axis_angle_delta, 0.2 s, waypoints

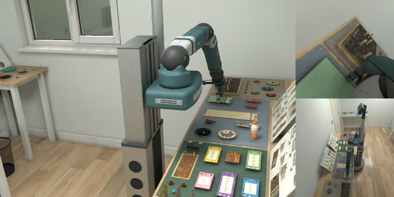R 173 674 18, 10 0 -99, 5 100 1, 68, tips 15 -10 124, 15 102 125, 6 43 71. Base. Camera 382 -1250 807, -31 87 -37, 95 32 -6

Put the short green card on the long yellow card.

position: 0.5 -0.9 1.9; rotation: 0.07 -0.92 0.39 0.6; gripper: 5.3; thumb: 0.0 0.4 0.1; index: 0.0 -0.3 0.1; middle: 0.0 0.0 0.0
base: 0.0 0.0 0.0
